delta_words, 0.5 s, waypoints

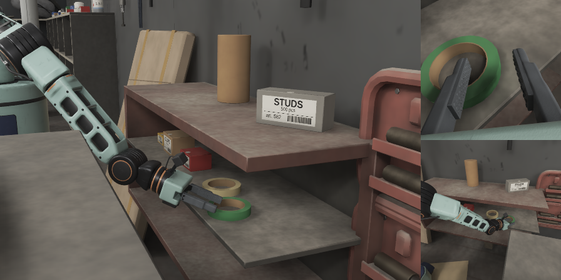R 20 395 975, 92 33 -23, -24 0 -97, 45. Camera 428, 0 24 97, 100 0 0

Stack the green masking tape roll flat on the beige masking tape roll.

R right 33 down 21 near 8 tipaway 2 tipleft 5
